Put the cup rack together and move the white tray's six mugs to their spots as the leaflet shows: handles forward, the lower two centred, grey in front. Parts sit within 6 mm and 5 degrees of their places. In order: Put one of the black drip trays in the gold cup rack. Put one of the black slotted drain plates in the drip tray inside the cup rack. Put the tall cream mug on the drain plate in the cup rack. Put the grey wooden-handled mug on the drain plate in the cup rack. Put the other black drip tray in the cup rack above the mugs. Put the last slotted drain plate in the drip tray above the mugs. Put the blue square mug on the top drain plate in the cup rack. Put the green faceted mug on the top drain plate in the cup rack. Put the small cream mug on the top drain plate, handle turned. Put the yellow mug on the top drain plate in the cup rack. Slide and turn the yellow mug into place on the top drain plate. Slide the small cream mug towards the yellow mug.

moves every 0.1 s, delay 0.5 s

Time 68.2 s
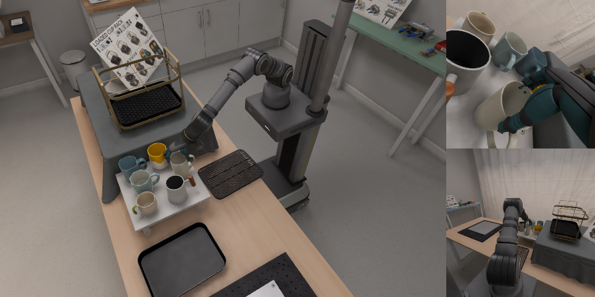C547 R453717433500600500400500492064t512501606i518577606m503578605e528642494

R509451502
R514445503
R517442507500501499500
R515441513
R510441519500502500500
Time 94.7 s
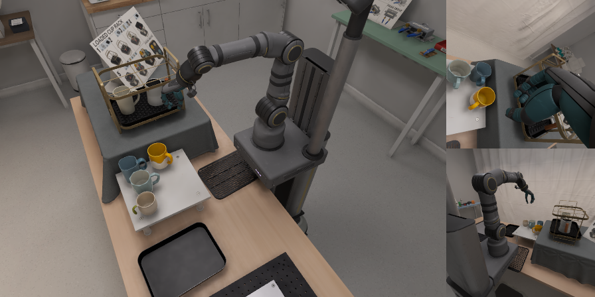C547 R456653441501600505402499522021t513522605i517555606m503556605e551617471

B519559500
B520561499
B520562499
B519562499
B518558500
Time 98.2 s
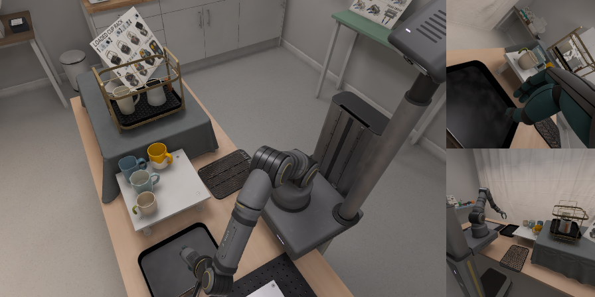C547 R473730332490597522438476575021t513522605i517556606m503556605e527641356

R501506499
R500501500
hold
hold
R499511502
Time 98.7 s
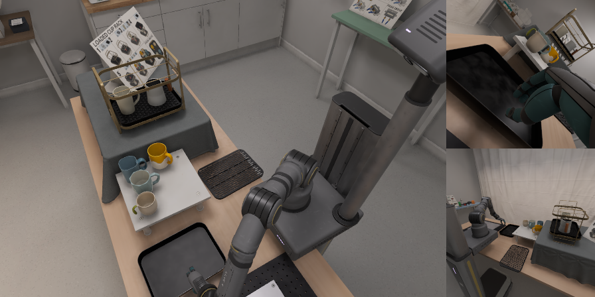C547 R474750327484595527449469581021t513522605i517556606m503556605e524659345

R498522503
R497529504
R497528504
R498524503e495518499
R499519502
R500511501
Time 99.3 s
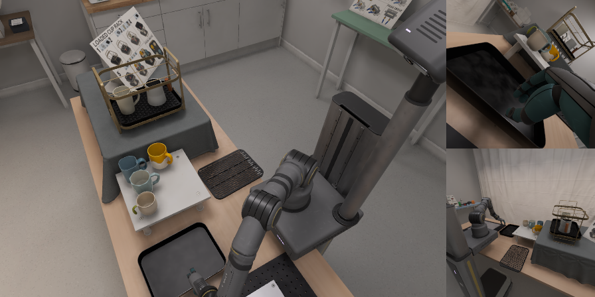C547 R474753327484595527450469581021t513522605i517556606m503556605e524663344

hold
hold
Rt500504500i500496500m500497500
Rt500506500i500493500m500495500
hold
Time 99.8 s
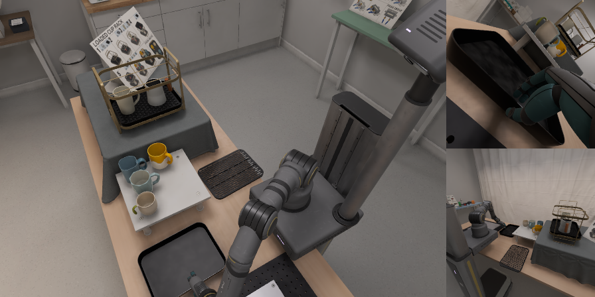C547 R473764328484595527450469581021t513522605i517556606m503556605e522671343

R499500501t500505500i500493499m500495500
Rt500505500i500493499m500495500
Rt500505500i500494500m500495500
Rt500505500i500495500m500495500
Rt500505500m500495500
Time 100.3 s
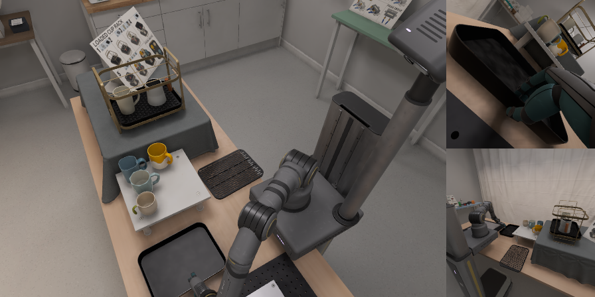C547 R474765328484595527450469581016t513525605i517553606m503553605e522671343

Rt500506498i500494498m500498499
Rt502520491i499485493m501495497
Rt504532481i498477487m501491494
Rt505535478i498475485m501490494
Ri498474485m500489494
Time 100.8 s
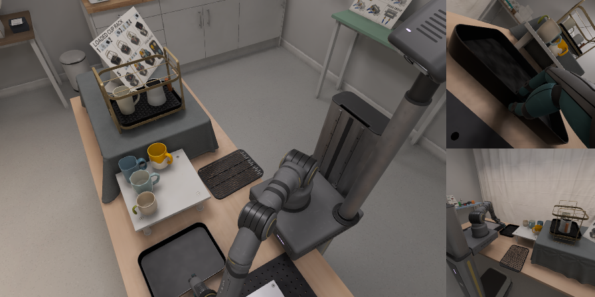C547 R474765328484595527450469581000t513532605i517544606m503546605e522671343

hold
hold
Rm497489493
hold
R500498500
hold
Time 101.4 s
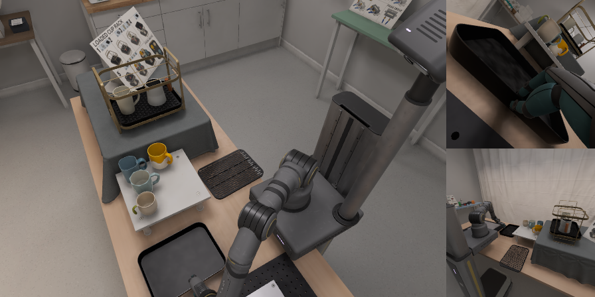C547 R474765328484595527450469581000t513535604i517543606m505544604e522671343

Rm503490495
hold
hold
R500488501m500489493
R500476501
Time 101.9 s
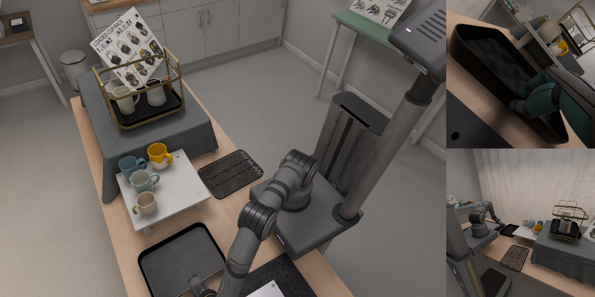C547 R473765328484595526450469581000t513535604i518543606m501543604e522671343

R500464501
R500458501m503490494
R500454501
R500455501
R500462501
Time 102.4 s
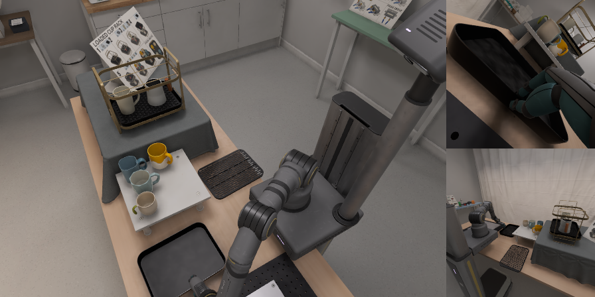C547 R474763328484595526450469581000t513535604i518543606m503544605e522668343

R500472501
R499484501
hold
hold
hold
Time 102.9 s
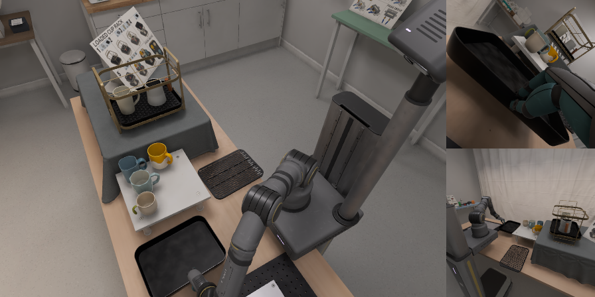C547 R474744328484595526450470581000t513535604i518543606m502544604e525654347

hold
hold
R501486505e500490507
R501471509i497473484
R501454516500500501500
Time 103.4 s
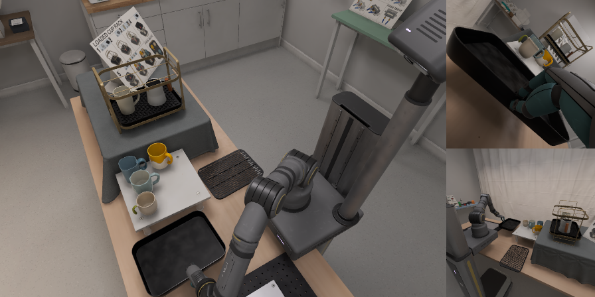C547 R474739328484595526450470581000t513535604i518543606m502544604e526651348

R501445520
R500441526501501501500
R498442532
R495445537
R492448540
R490450543
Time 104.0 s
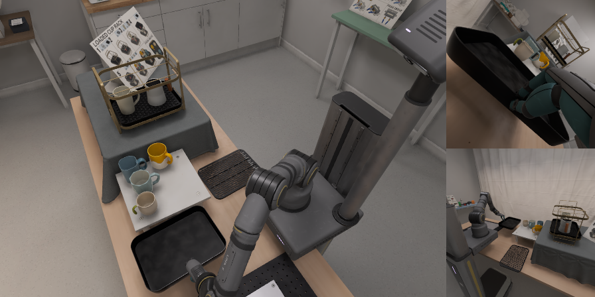C547 R474728331484595526450470581000t513535604i518543606m502544604e528641355

R490452545
R489455548
R488457550
R487459551
R487460551
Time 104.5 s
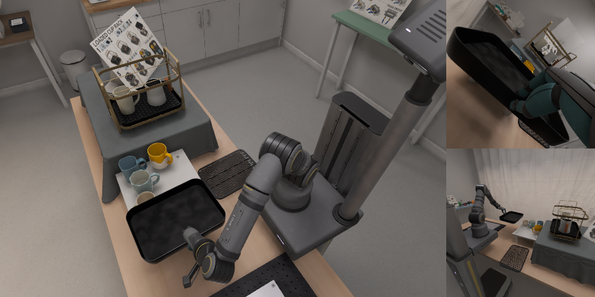C547 R472702347484595526451469581000t513535604i517543606m502544604e537625371

R488461552
R487462553
R488463554500500501500
R487464554
R488465555
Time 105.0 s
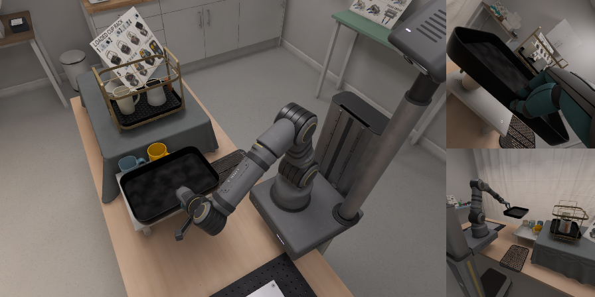C547 R467682369484595526451469581000t513535604i517543606m502544604e547618385

R488465555
R489466556
R490466555
R491467554
R492469550
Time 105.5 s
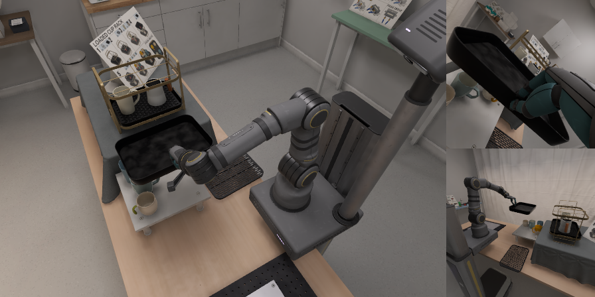C547 R462667390484595526451470582000t513535604i517543606m502544604e554616393

R494475540501499501500
R495482528
R497490515
hold
hold
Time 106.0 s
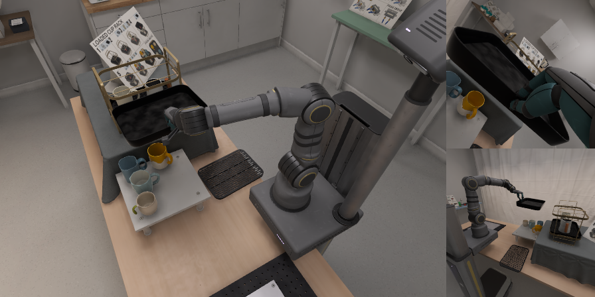C547 R457650418484595526451470582000t513535604i517543606m502544604e558616398

hold
hold
Ri497472483m503489493
R499500499
hold
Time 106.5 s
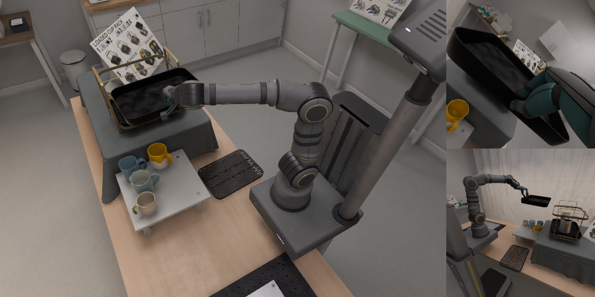C547 R456645428483595526450469581000t513535604i517543606m502544604e557616398

R499500499
hold
hold
R494502508500501501500
R489503516
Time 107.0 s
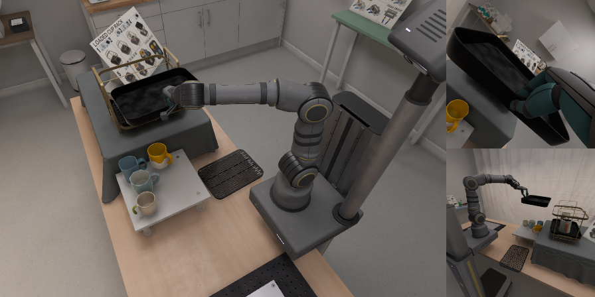C547 R456645428483595526450469581000t513535604i518542606m501543604e558616398

R485505524500501501500
R483505527500501501500
R481505531501501502500
R478505534
R477505537502500502500
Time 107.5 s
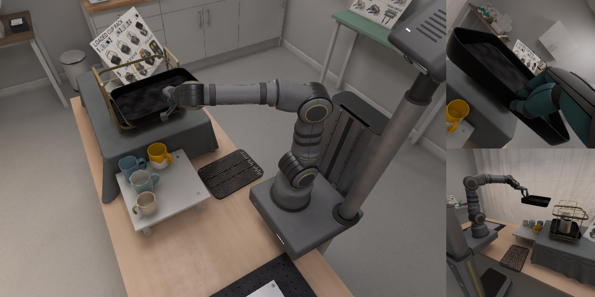C547 R455645429482595526451469581000t513534604i518542605m501543604e556616397

R476505538
R476505538503500502500
R476505538
R476505538
R476504539
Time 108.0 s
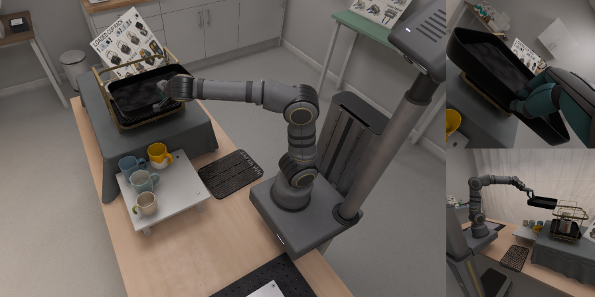C547 R447648443482595526452468582000t513534604i518542605m501543604e546618396

R476504539
R476504538502500501500
R476504538
R476505537
R481508530499500500500
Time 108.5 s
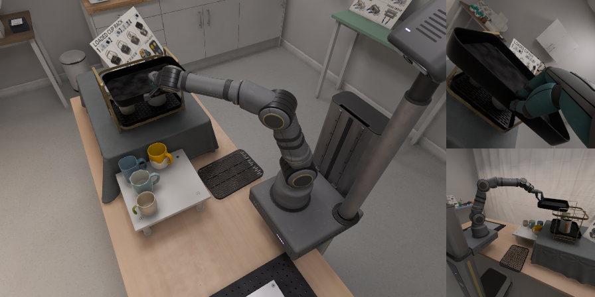C547 R436650460481594528453466581000t513534604i518542605m501543604e531623398

R486511521497500499500
R493512511
R496513505501499501500
R499512501504500503500
R500511500505500503500
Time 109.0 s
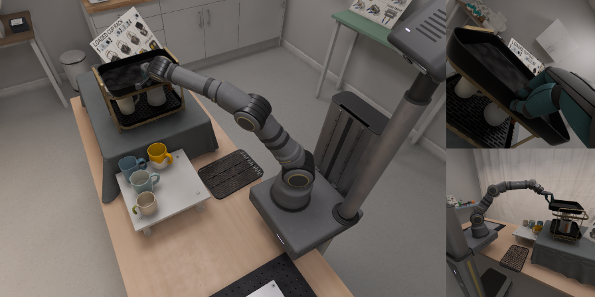C547 R425653477481594529453465581000t513534604i518542605m501543604e516635409

R500507499
R500503500502500501500
R499502500501500501500t505533479i497472482m503488493
hold
hold
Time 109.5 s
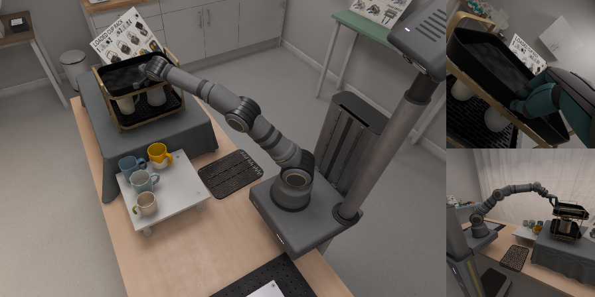C547 R423659482481594528453466581000t513534604i518542605m501543604e514637410

R499501500500500499500t503526486i498478488m501492496
R499500500t501509497i499492497m500497499
Rt500499500i500501500m499500500
Rt500499500m499501500
Rt500498500i500501499m499502499
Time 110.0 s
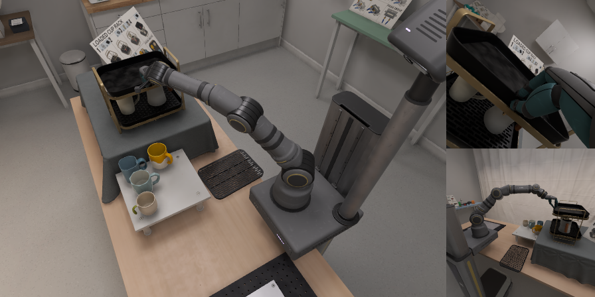C547 R423660482479593531454463580000t513535604i518542605m503544604e515636409

Rt500497500i500501499m499502499
Rt500493500i500507499m499505499
Rt500490501i500509499m500508500
Rt500489501i500508500m501505501
Rt500492501i500503500
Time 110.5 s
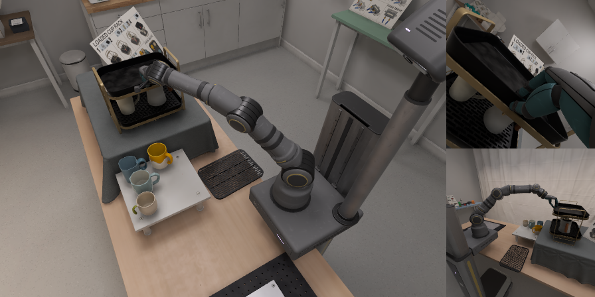C547 R423660482480593530453463581000t513533604i518545606m503546605e514636409

R500497500t500499501
R500487499t500502500
R502477497
R508472487
R516473475499500501500t500501500
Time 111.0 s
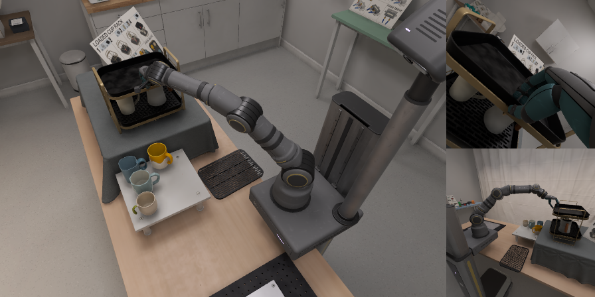C547 R423660482480593530453463580014t513526604i518553605m502553605e514636409

R527482464496501501500
R536494462491502502500t500497500i500504500m500504500
R541511474482504503500t500494500i500506500m500506500
R544525490474506504500t500495500
R546536503468508504500
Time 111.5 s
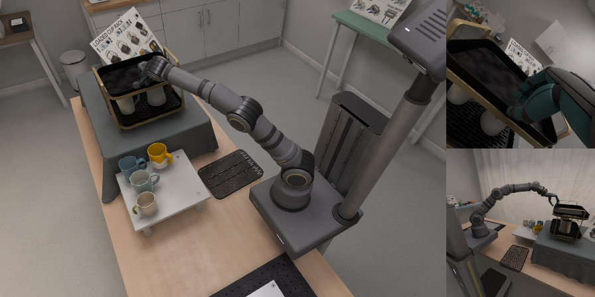C547 R424652479479593530453463580015t513525604i518553605m503553605e517633407

R548542507466509505500
R551547509467510505500
R554550510468511505500
R555552511470512504500
R555552511471512504500
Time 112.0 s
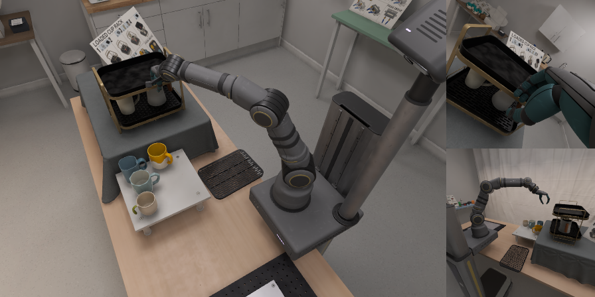C547 R441655467475597509459481589025t513521604i518558605m503558605e535621402

R555552510473512504500
R556552510474512504500
R556552509475513504500
R557553508476513504500
R557552507478513505500
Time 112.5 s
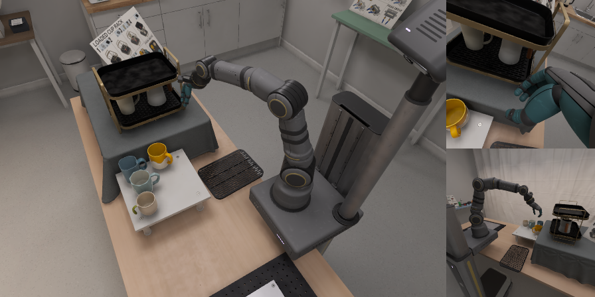C547 R465677470465588467475526593026t513520604i518559605m503559605e544619406

R557552507479513505500
R557551505479514505500e497517538
R558552504479514505500
R558552502479514506500
R557552501480514506500
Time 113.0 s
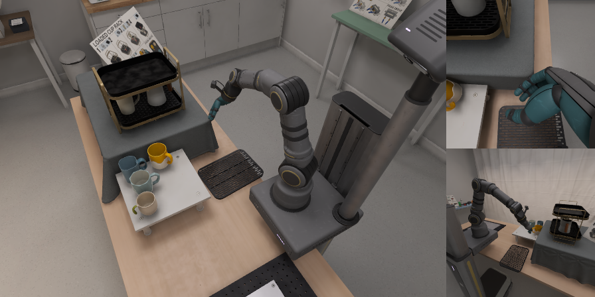C547 R490701474451566444489560579026t513520604i518559605m503559605e544621414

R557553499480515507500
R557554496479516508500
R556555493479516509500
R553556490478516510500
R549558486478517511500
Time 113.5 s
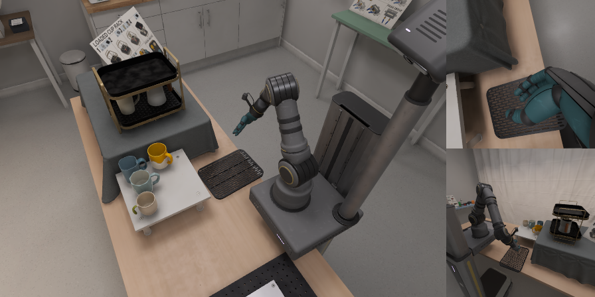C547 R516724476432540438497582557026t513520604i518559605m503559605e544632434

R545558481477518513500
R536555478479517513500
R525548477481515513500
R514536480486511510500
R507524485491508507500
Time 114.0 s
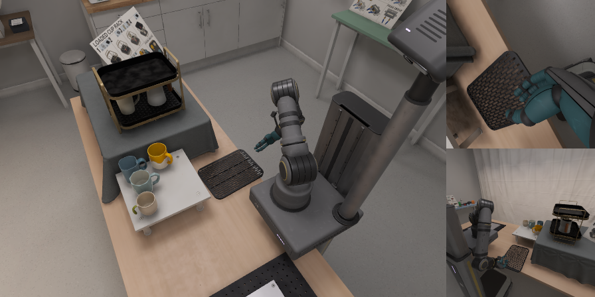C547 R541748474415509449495596526026t513520604i518559605m503559605e557657456

R503512492495504503500
hold
hold
hold
hold
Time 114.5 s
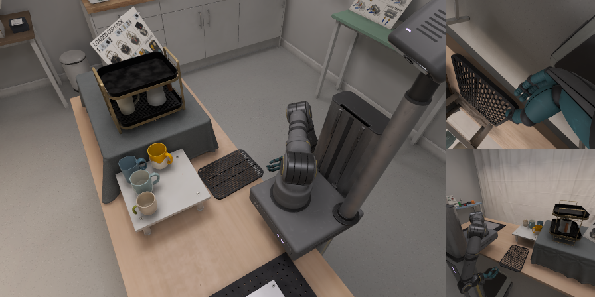C547 R554767466407481470479598501026t513520604i518559605m503559605e572681460

hold
R492499497
R484499495
R479499493501501500500
R478500493
R480499494
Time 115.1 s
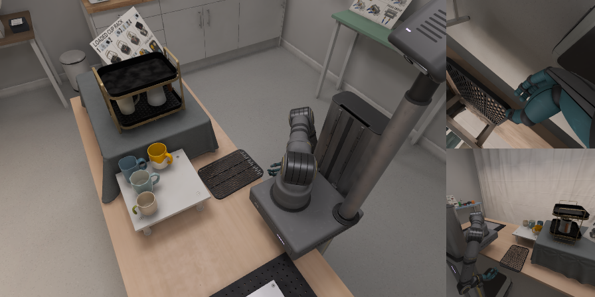C547 R555770465406477474476597498026t513520604i518559605m503559605e574686460

R482499495
R483499495
R486500496
R491500497
hold
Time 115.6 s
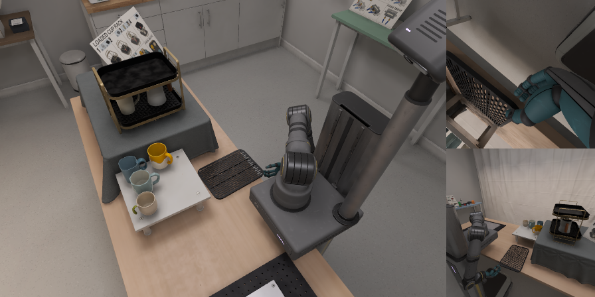C547 R547770462406477475476597499026t513520604i518559605m503559605e570683460

hold
Rt500504500i500499500m500497500
Rt500506500i500497500m500495500
Rm500495500
Rt500505500i500497501m500495500
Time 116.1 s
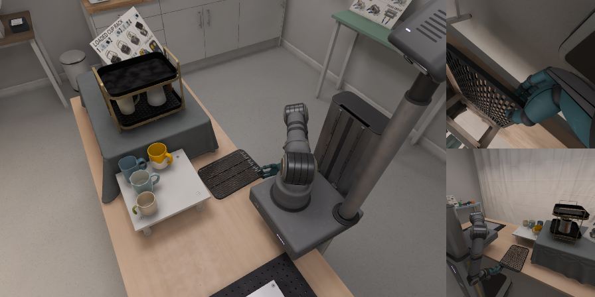C547 R542770461406477475476597499026t513520604i518559605m503559605e568682461

Rt500504500i500497501m500495500
Rt500504500i500496500m500495500
Rt500504500i500494500m500494500
Rt500504500i500493500m500494500
Rt500501500m500500499
Rt500499500i500493500
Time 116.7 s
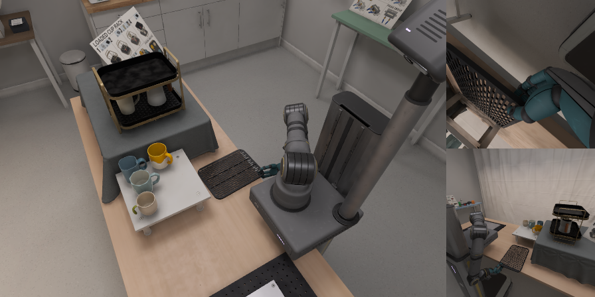C547 R542770461406477475476597499015t513527604i518556605m503553605e568682461

Rt501509497i500494498m501495498
Rt503524490i499485493m501490496
Rt505536480i498478487m501486494
Rt505538478i498477487m500487494
Rt505537478m500487493
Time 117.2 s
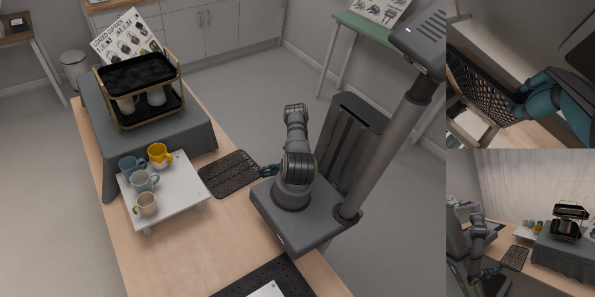C547 R542770461406477475476597499008t513529605i518549606m503549606e568682461

hold
hold
R499491500
R499482500
R499475499
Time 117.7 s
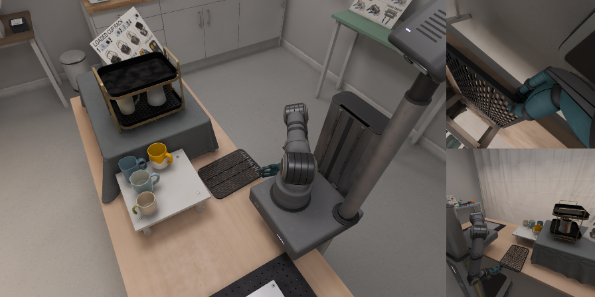C547 R542770461406477475477597499004t513530604i518547605m504546605e568682461

R499473499
R499475500
R499480500
R499488499
hold
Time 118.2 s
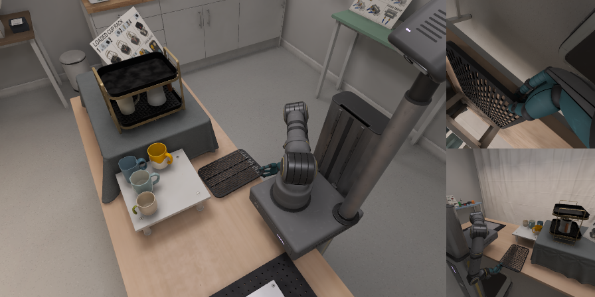C547 R542766461406477475477597499004t513530604i518547605m501545605e567677461

Rt503537478
hold
hold
R499486501500501501500
R498470503500503501500
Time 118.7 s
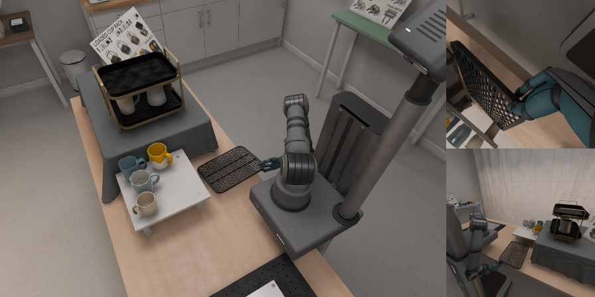C547 R542758461406478475477597499003t514530604i518547605m501545604e566670460

R497453505501505501500t502536479m503488494
R495443505501505501500
R491437504501505501500
R486436502501504502500m498488493
R480437500501503502500
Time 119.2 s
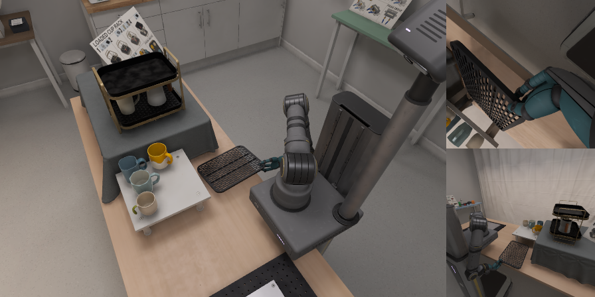C547 R542755461406477475477597499003t514530604i518547605m501545604e565666459

R475439498501502502500
R470441496
R467443495501500502500
R464445493501498502500
R462446492502498502500i498480489m496486493
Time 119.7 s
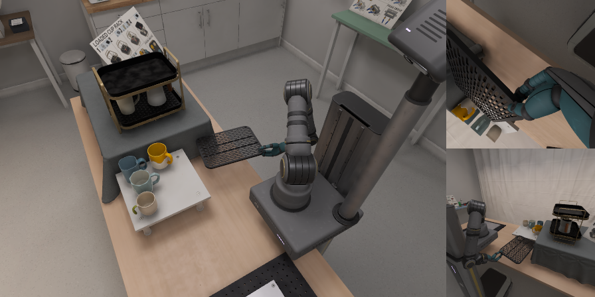C547 R539732463404477482477597502004t514530605i518546605m508547606e562646450

R460448491502497502500
R459448491501497502500t505537478m496485492
R458449491501497502500
R457450491501497501500
R457450491501498501500
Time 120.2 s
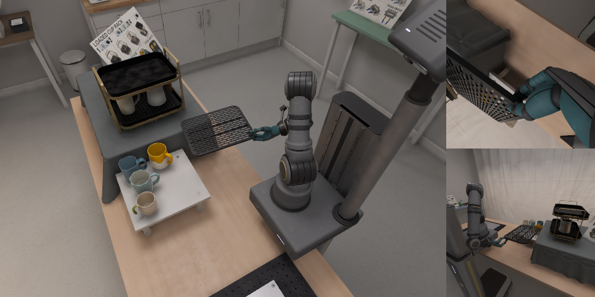C547 R524703461404477483476597504004t512530604i518546605m508547605e557622423

R457450492501498502500
R457450492501499502500
R457450492t507536478
R458451492501501501500
R461454492502502502500
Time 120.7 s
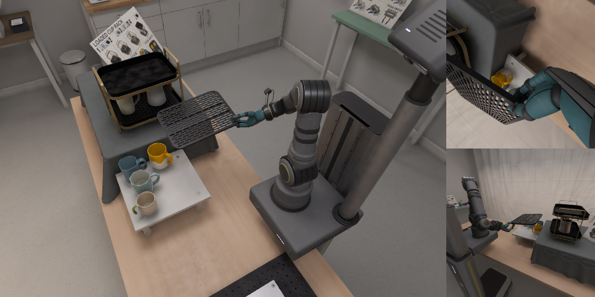C547 R505679457405476478474597505004t511530604i518546605m505547605e561617400

R468463494
R477473496
R487485498500501501500
Rt507536478m499484491
hold
